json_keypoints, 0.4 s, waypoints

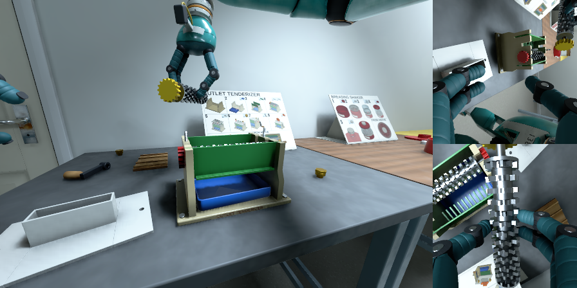R 466 -283 225, 2 17 -98, 85 51 11, 30, tips 0 -24 144, 12 23 146, -12 23 146. L 475 -8 177, -16 -82 -55, -42 -45 79, 50, tips 0 34 145, 12 -32 147, -12 -33 147. Base. Head -46 14. Camera 173 -67 188, 68 -70 -24, -72 -70 0
{"right": {"points": [464.0, -303.5, 343.6, 445.2, -295.2, 222.8, 487.7, -269.9, 228.1], "thumb": [0.0, -23.7, 144.4], "index": [11.5, 22.9, 146.4], "middle": [-11.5, 23.2, 146.2]}, "left": {"points": [495.2, 90.3, 243.1, 460.9, -23.5, 204.6, 490.1, 7.7, 149.5], "thumb": [0.0, 34.3, 145.2], "index": [11.5, -32.2, 146.9], "middle": [-11.5, -32.9, 146.5]}, "base": [0.0, 0.0, 0.000], "head": [-0.798, 0.244]}

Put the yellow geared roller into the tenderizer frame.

{"right": {"points": [411.4, -310.2, 335.5, 409.5, -293.4, 215.4, 444.2, -292.0, 220.2], "thumb": [0.0, 13.1, 124.4], "index": [11.5, -6.7, 132.9], "middle": [-11.5, -6.2, 133.8]}, "left": {"points": [512.0, -0.6, 193.4, 458.1, -113.3, 189.7, 473.3, -96.8, 123.7], "thumb": [0.0, 34.7, 145.2], "index": [11.5, -32.0, 146.9], "middle": [-11.5, -33.2, 146.5]}, "base": [0.2, 0.1, 0.000]}
